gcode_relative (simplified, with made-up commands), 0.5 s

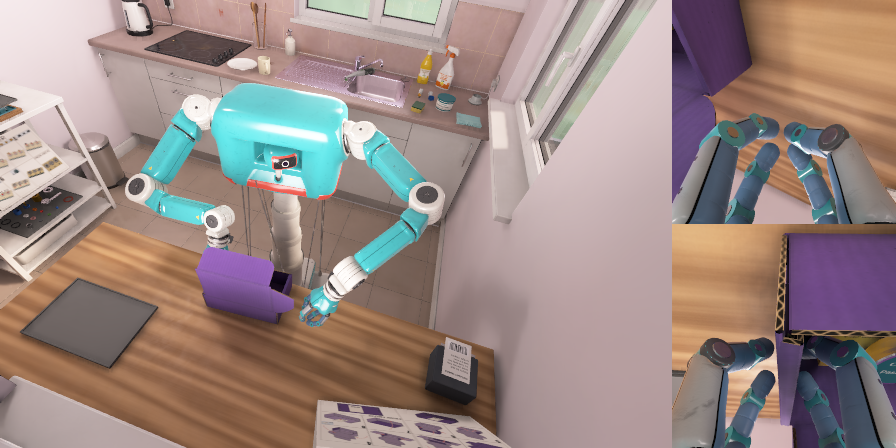R 441 -112 914, 42 -3 -91, 67 68 28, 27, tips 0 -20 123, 20 0 124, 0 21 123, -19 0 124. L 536 216 963, 22 -44 -87, -60 64 -48, 10, tips 0 10 124, 14 0 124, 0 -14 123, -13 0 124. Base. Camera 991 290 1840, -69 -5 -72, -16 98 10

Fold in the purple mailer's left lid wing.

T1 G91 G1 X0.4 Y0.1 Z-0.5 A0.0 B0.0 C0.0 S0.3
T1 M100 (thumb) 0.0 7.9 0.1
T1 M100 (index) 0.2 0.0 -0.7
T1 M100 (middle) 0.0 -5.5 0.2
T1 M100 (ring) 5.6 0.0 -0.1
T2 G91 G1 X39.2 Y-49.3 Z32.1 A-19.5 B14.6 C-7.3 S0.0
T2 M100 (thumb) 0.0 -4.7 -0.9
T2 M100 (index) -7.6 0.0 -0.7
T2 M100 (middle) 0.0 7.9 -0.1
T2 M100 (ring) 7.3 0.0 -0.6
